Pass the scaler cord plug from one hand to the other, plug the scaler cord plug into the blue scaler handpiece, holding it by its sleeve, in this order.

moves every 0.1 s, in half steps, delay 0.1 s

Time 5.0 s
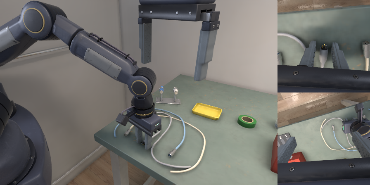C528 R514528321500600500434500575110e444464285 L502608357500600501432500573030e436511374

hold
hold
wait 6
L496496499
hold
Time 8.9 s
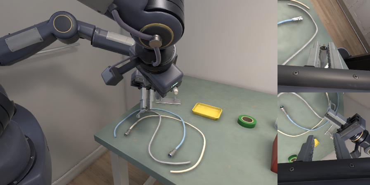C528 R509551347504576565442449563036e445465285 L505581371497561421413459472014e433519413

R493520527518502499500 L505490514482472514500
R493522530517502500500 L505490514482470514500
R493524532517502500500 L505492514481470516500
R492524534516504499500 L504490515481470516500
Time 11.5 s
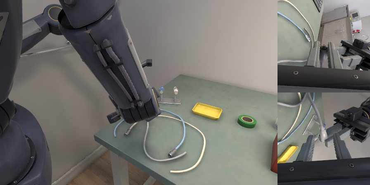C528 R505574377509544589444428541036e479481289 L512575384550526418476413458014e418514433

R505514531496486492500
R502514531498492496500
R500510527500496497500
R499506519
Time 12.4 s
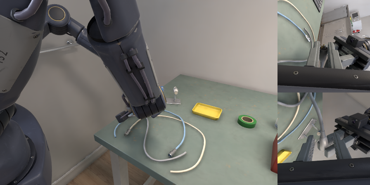C528 R506578385504545589438431538036e485486293 L512575384550526418476413458014e418514434

hold
hold
hold
hold
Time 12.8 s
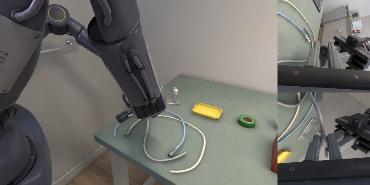C528 R506578385504545589438431538014e485486293 L512575384550526418476413458014e418514434

hold
hold
L497498500500500500529
hold
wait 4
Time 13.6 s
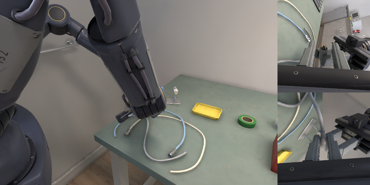C528 R506578385504545589438431538014e485486293 L512575384550526418476413458044e418514433

L497492510
L499482532
R499500502497498498500 L494476558500500497500
R501502508491494496500 L489474582501500496500
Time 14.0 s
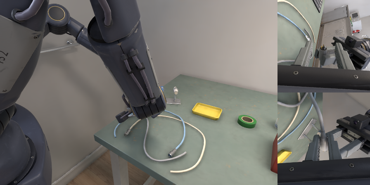C528 R506578385504546589438431538014e485485293 L512572389551526418476413458043e416513435

R505506516483490493500 L481478593502500494500
R510510520476486489500 L473484594504500495500
R513514522472484487500 L467492592504500495500
R514514525471482486500 L466494594502500494500
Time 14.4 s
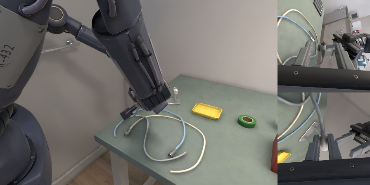C528 R508580388500557582430441541014e484483300 L508569408552526418473414456043e411514440

R514514525471482486500 L466496594503500492500
R515514523469482485500 L466496594503500492500
R515512521471484486500 L468496581
R513512522471484486500 L474496563502500497500
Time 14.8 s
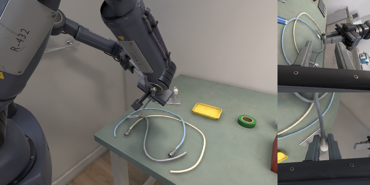C528 R512583393497573568420458542014e481481315 L501568428553525419469416454043e406518446

R516512522469482485500 L484496538
R516514522469482485500 L493498517
R516512522471482486500
R515512521471482486500
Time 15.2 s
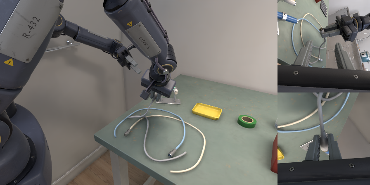C528 R516586398497587550411475538014e476481331 L498568435553525419468417454043e405519447

R516512522471482486500
R515510523471484486500
R515510523469484485500
R515510523469482485500
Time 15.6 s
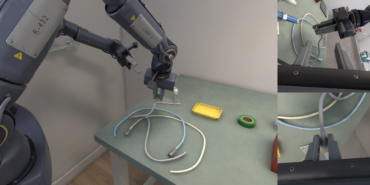C528 R519588403501595530405492530014e471485346 L498568435553525419468417454043e405519447

R513510527471482486500
R510508530471482486500
R508506526475484487500
R505504516483490490500
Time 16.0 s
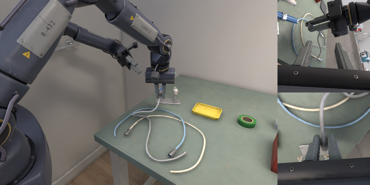C528 R522591409509599509402507517014e466493359 L498568435553525419468417454043e405519447

R501502508491494496500
hold
R500498500
hold
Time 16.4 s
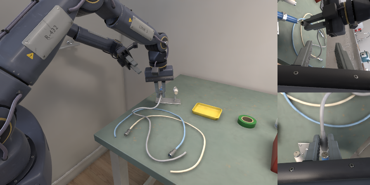C528 R523591411512599503401511513014e465495362 L498568435553525419468417454043e405519447

R498498499
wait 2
R501498496 L500498497
L501498496
R500500497
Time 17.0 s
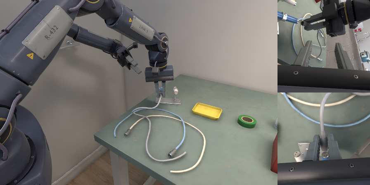C528 R523591411512599504401511513014e466495362 L498568435553525419468417454043e405519447

hold
hold
R498498503498500499500
R498498509497500498500
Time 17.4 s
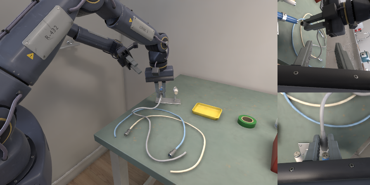C528 R523591411512599503401511513014e465495362 L498568435553525419468417454043e405519447

R500498510497500498500
R500500507
hold
hold
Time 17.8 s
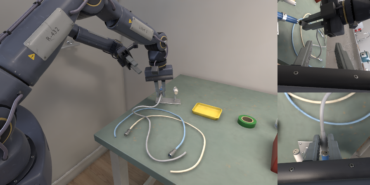C528 R523592413513599501402513512014e465497364 L498568435553525419468417454043e405519447

hold
R500498500500502500500
R500498503
R501498506
R501498506
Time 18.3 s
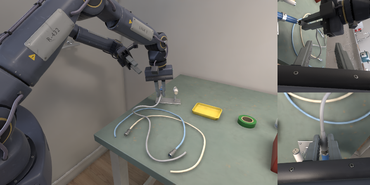C528 R523592414513599501402512513014e465497364 L498568435553525419468417454043e405519447

R500498510501500498500
R501498513504500498500
R501500516
R500500517 L498500499
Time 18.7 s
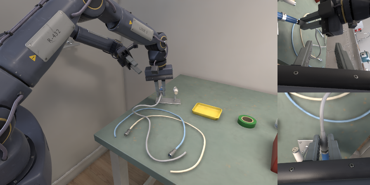C528 R523592415513599501402513514014e465498365 L498568434553525419468417454043e405519447

R501500518
R501500518
R500498517
R498498516506498499500 L498498499
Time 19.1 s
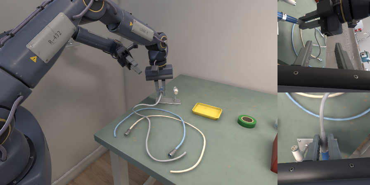C528 R524592416513599501402513513014e465500366 L498568435553525419468417454043e405519447

hold
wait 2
R498498509504500498500
R499498502501500498500
R500498497500500500500
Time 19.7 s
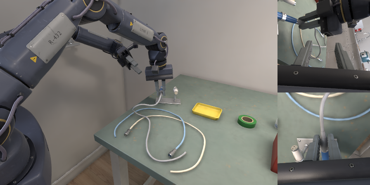C528 R524592416513599501402513513014e465499366 L498568435553525419468417454043e405519447

R498498496
R498498496 L497498498
R498498496
hold
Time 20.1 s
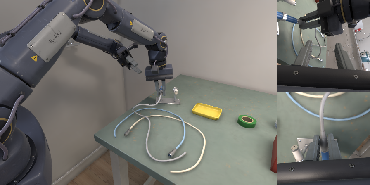C528 R524592416513599501402513513014e465499366 L498568435553525419468417454043e405519447

hold
R499498494499500502527
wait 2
L500498497
hold
